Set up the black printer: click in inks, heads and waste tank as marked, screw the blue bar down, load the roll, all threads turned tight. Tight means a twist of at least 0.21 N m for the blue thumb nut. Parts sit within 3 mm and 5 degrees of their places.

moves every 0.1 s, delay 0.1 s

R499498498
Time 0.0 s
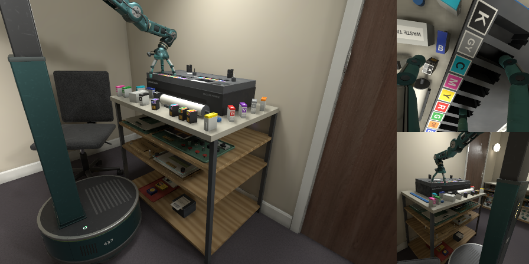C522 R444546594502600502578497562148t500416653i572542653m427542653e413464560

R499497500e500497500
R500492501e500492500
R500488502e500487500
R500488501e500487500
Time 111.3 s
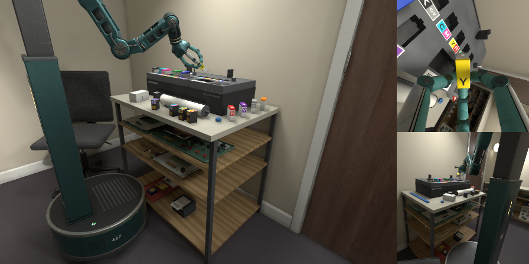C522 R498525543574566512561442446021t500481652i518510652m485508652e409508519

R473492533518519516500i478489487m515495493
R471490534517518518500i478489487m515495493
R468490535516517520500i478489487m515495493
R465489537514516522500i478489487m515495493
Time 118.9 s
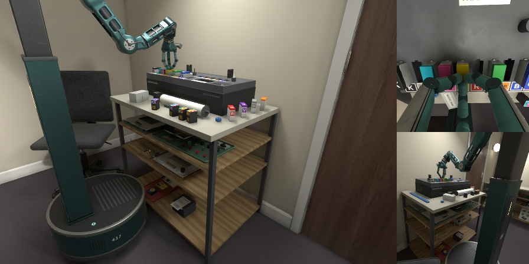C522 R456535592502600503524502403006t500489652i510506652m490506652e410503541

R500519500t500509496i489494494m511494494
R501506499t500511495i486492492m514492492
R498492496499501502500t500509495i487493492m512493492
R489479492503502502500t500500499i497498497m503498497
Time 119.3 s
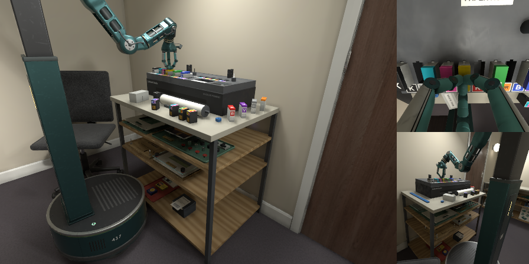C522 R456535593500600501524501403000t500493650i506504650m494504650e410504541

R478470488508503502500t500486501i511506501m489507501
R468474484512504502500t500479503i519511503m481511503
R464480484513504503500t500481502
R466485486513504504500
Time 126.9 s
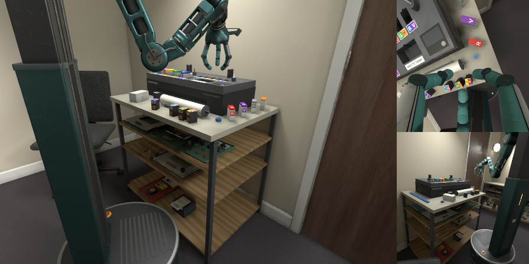C522 R521521483505596526484526405043t500470652i526515652m474515653e465512443

R500500498 B504502509
hold
hold
hold
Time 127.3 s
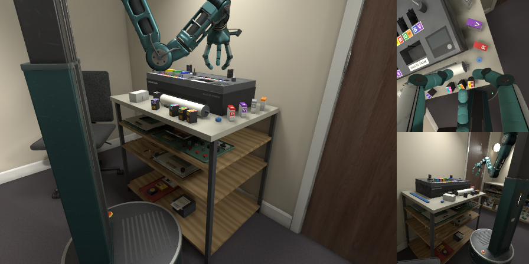C522 R521521485504596526486526405043t500470652i526515652m474515653e466512443

hold
hold
R511509504500507503500 B500500500
R523519507499515506500
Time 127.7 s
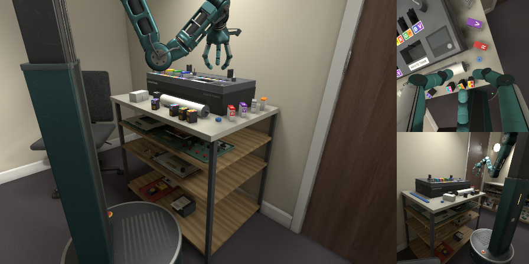C522 R521521485504596526485526405043t500470652i526515652m474515653e466512444

R534528511498522508500
R541534513498527508500
R545539514497529508500
R545540514497529508500
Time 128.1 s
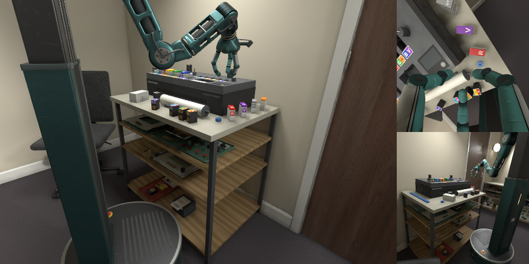C522 R536534489500597523452521414043t500470652i526515652m474515653e471510447

R541538515497527506500
R536535514497524505500
R529531511498519503500
R522528509499514502500
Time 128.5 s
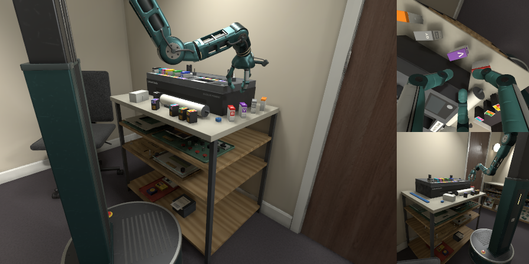C522 R552549494497598519424511436043t500470652i526515652m474515653e479505452

R513525505499509500500
R506521502
R502513501500502499500
hold
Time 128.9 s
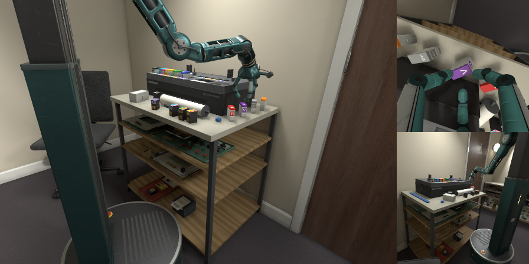C522 R557559496498598519417509445043t500470652i526515652m474515653e481504453

R500500500
hold
hold
hold
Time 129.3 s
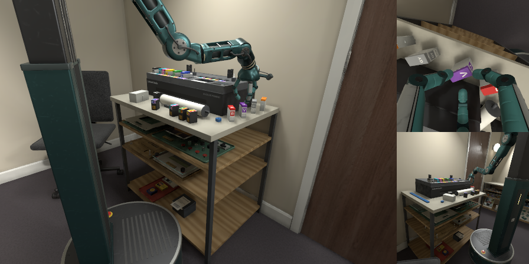C522 R557559496499598519417510445043t500470652i526515652m474515653e481504453

R500505501
R499510501
R499512501
R499512500
R500512500
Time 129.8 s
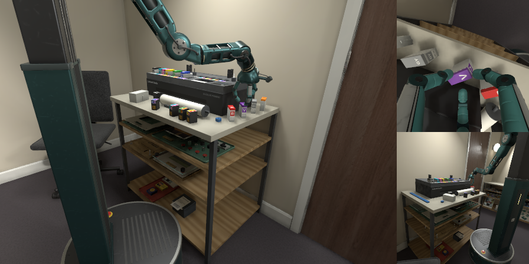C522 R557564496499598519417509445043t500470652i526515652m474515653e481504453

R500512500
R500509500
R500507500
hold
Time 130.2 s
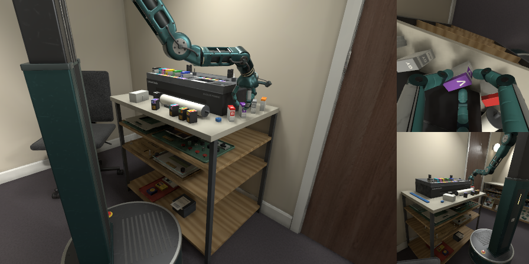C522 R557568496499598519417509445043t500470652i526515652m474515653e481504454

hold
hold
Rt500504500i496498500m504497500
hold
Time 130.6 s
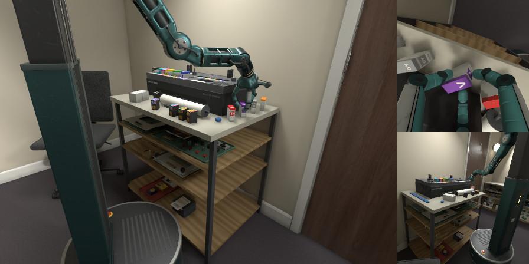C522 R557568496499598519417510445041t500471652i525515652m475514653e481503454

Rt500504500i496498500m505497500
Rt500504500i496498500m505497500
Rt500504500i496498500m505497500
Rt500504500i496498500m505497500
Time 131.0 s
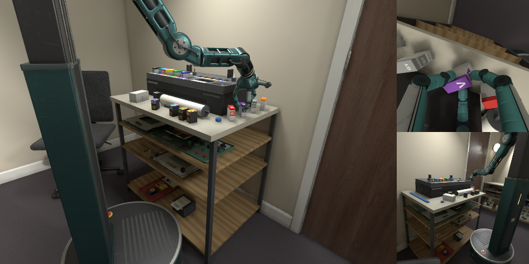C522 R557568496499598519417510445029t500477652i520512652m481511653e481503454

Rt500504500i496498500m501500500
Rt500501500i499500500m502499499
Rt500506497i492496496m509495495
Rt500512494i486492492m517490491
Rt500514494i483490491m519489490
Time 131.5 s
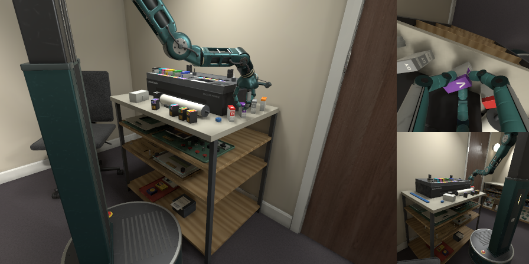C522 R557568496499598519417509445025t500479652i518510652m483510652e481503454

hold
R500496500i485491492
R500491500t500513494
R500482500
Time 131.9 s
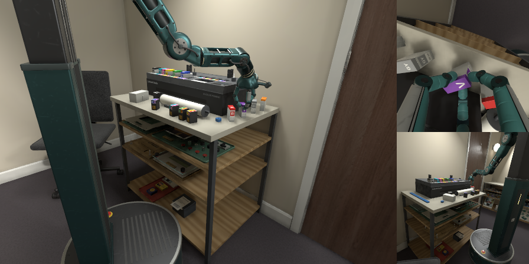C522 R557567496499598519417509445024t500479652i517510651m483510652e481504454

R500473500
R500475500
R500486500t500515493i483490490m520488488
Rm520488488
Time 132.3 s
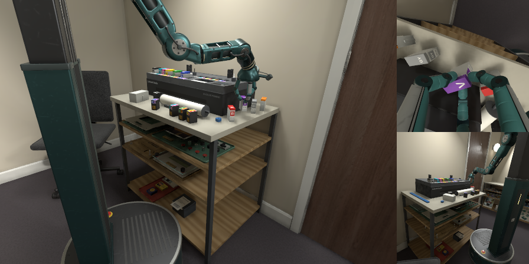C522 R557558496499598519417510445023t500479652i517510651m483510652e480504453

Rm520488488
hold
R500492500
R500477500500499500500
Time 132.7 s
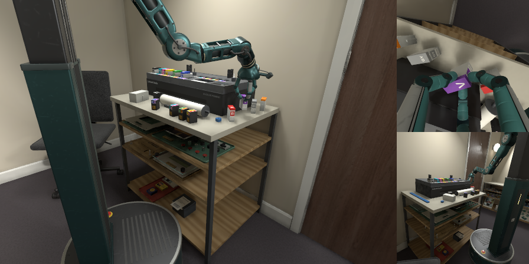C522 R557557496499598519417509445023t500479652i517510651m483510652e481504453

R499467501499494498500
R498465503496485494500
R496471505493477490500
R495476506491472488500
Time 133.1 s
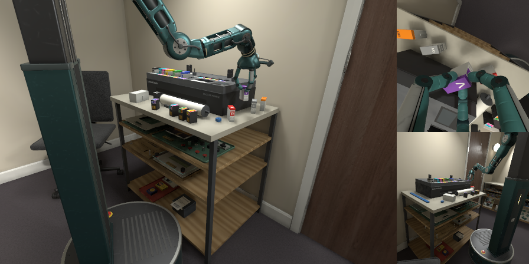C522 R556544497504599513429512430023t500479652i517510651m483510652e481503454

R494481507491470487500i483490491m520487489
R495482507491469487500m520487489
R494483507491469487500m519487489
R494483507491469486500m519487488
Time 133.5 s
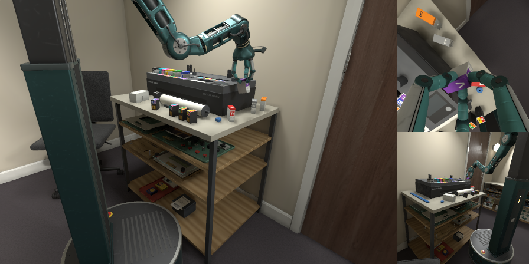C522 R554535500521598504474509404000t500489648i505503645m493504648e481503456

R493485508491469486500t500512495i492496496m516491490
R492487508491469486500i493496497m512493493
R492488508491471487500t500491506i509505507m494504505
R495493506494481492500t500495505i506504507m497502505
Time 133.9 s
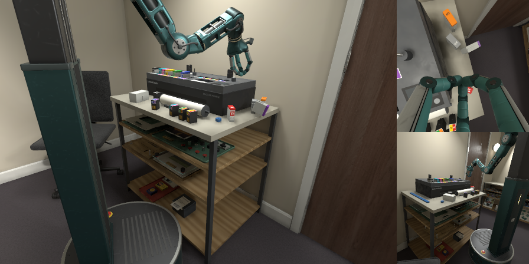C522 R552530503536593503512499401001t500489649i506503647m493504649e479504458

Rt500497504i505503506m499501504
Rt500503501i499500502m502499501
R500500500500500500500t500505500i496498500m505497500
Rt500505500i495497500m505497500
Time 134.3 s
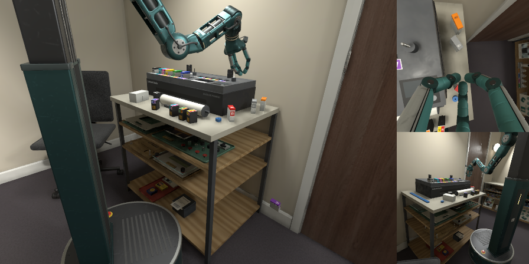C522 R552530504539592504519496402005t500488652i510506653m492505653e479504458

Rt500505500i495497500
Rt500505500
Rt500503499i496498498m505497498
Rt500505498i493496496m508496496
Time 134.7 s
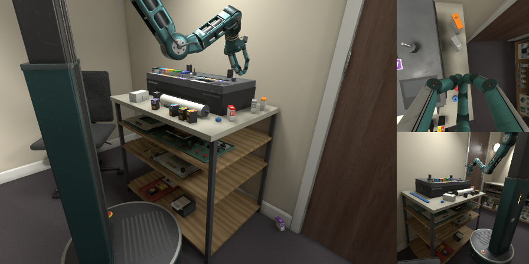C522 R551530504539592504519496402000t500492653i507504654m493504654e479504458

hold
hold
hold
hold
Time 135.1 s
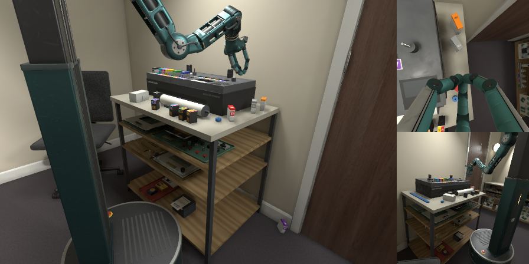C522 R551530504539592504519496402000t500492653i507504653m494504654e479504458

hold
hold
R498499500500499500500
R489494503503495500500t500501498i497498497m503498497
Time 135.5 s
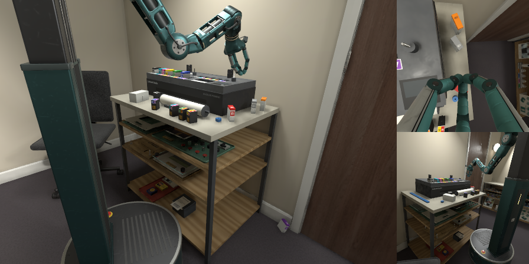C522 R551529504539592504520496402000t500492653i507504653m494504654e479504458

R478489507505491500500t500490500i507504499m492504499
R467484510507486500500t500480500i518510500m482511499
R459480512509483499500t500479500i520511500m480512500
R454478513510480498500
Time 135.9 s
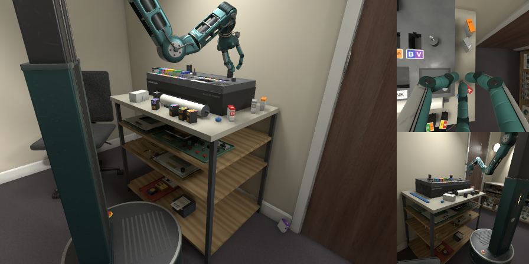C522 R539523508538591520537505407031t500474653i520512653m480511653e474507456

R451476514510478497500i507504500
R451476515510478496500
R451476514511478496500
R454478513510479495500
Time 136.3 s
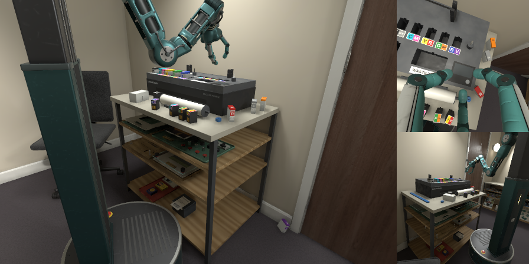C522 R516512516533582546567515427046t500469652i527515653m473516653e467511454

R459480511509481495500
R464482510508483495500
R470485508506486495500
R482491505504492497500
